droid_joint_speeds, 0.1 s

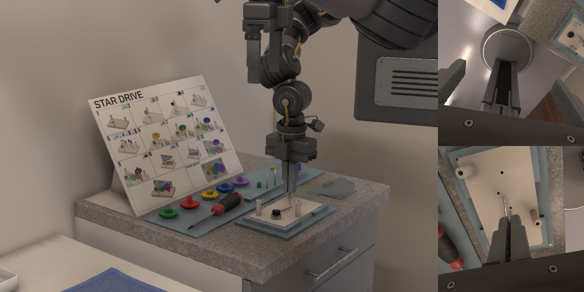R joints 77 36 -118 126 -66 -29 103, 340 -246 75, 0 0 -100, -96 29 0, 3. L joints 119 5 -86 133 -74 25 -137, 315 38 394, 0 0 -100, 0 -100 0, 110. Torso joints 924. Camera -27 1119 593, 35 -89 -29, -93 -37 0

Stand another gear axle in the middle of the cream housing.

[-0.15, 0.04, 0.00, -0.17, 0.12, -0.07, -0.24, 1.00, 0.00, -0.02, 0.00, -0.02, 0.00, 0.00, 0.00, 0.00, 0.001]
